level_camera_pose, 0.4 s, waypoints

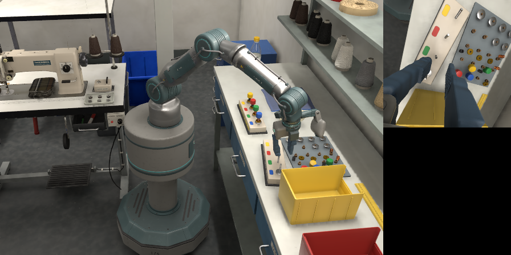R 368 916 1198, 12 98 19, 98 -14 14, 35. Camera 1025, 0 56 83, 100 0 0
R592729550512598519598486514035

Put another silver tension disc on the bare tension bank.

R603731571515599504595487470035
